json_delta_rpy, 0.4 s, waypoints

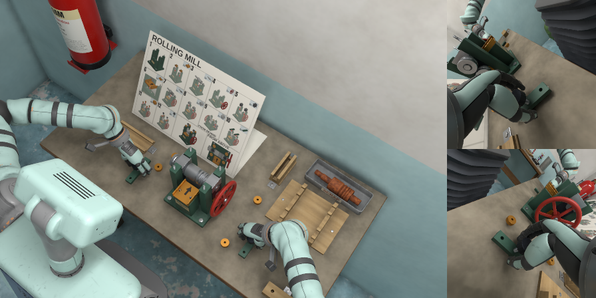R 427 -223 29, -1 1 -100, 1 100 1, 36, tips 13 15 104, 18 64 105, 4 64 105. L 410 194 29, 0 0 -100, -4 100 0, 46, tips 13 -10 104, 18 -69 105, 3 -68 106. Base. Camera 16 -444 1335, 40 31 -86, 60 -80 -1

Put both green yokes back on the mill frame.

{"right": {"position": {"x": -0.5, "y": 0.0, "z": -12.2}, "rotation": {"roll": 0.0, "pitch": -0.2, "yaw": 0.0}, "grip": 0.44, "thumb": {"thumb_x": -0.1, "thumb_y": -0.6, "thumb_z": 0.0}, "index": {"index_x": 0.0, "index_y": -0.1, "index_z": 0.0}, "middle": {"middle_x": 0.0, "middle_y": -0.4, "middle_z": -0.1}}, "left": {"position": {"x": 0.1, "y": 0.0, "z": -12.5}, "rotation": {"roll": 0.1, "pitch": -0.2, "yaw": 0.0}, "grip": 0.56, "thumb": {"thumb_x": 0.1, "thumb_y": 0.6, "thumb_z": 0.0}, "index": {"index_x": 0.0, "index_y": -0.6, "index_z": 0.0}, "middle": {"middle_x": 0.0, "middle_y": 0.2, "middle_z": 0.0}}, "base": {"forward": -0.1, "left": -0.1, "turn_left": 0.0}}
